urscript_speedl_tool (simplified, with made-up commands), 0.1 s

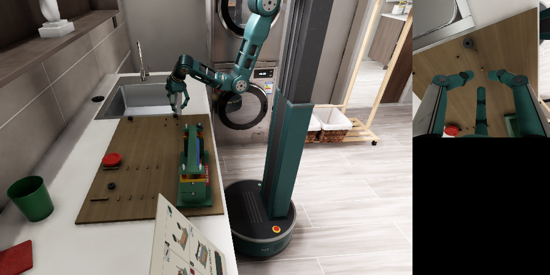R -155 561 1110, -4 100 3, 71 5 -70, 32, tips 0 -25 153, 21 12 152, -21 12 152. Base. Camera 672, -1 56 83, 100 2 0

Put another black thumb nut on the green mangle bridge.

speedl(in_tool([0.089, -0.149, 0.109, -0.15, 0.03, 0.46]), a=5)
rq_move(200)
set_thumb([0.000, 0.000, 0.000])
set_index([0.000, 0.000, 0.000])
set_middle([0.000, 0.000, 0.000])
set_base([0.000, 0.000, 0.00])
